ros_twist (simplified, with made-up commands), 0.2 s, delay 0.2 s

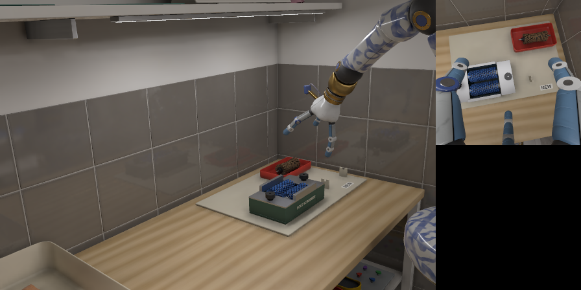R 590 -68 222, 53 -7 -85, -52 -81 -26, 142, tips 0 -81 147, 71 41 147, -71 41 146. Base. Camera -127 1042 586, 69 -67 -28, -71 -70 -4

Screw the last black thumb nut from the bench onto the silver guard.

twist: {linear: {x: -0.001, y: 0.001, z: 0.005}, angular: {x: -0.06, y: -0.01, z: 0.01}}
gripper: {position: 0.142}
thumb: {thumb_x: 0.000, thumb_y: 0.000, thumb_z: 0.000}
index: {index_x: 0.000, index_y: 0.000, index_z: 0.000}
middle: {middle_x: 0.000, middle_y: 0.000, middle_z: 0.000}
cmd_vel: {linear: {x: 0.000, y: 0.000}, angular: {z: 0.00}}
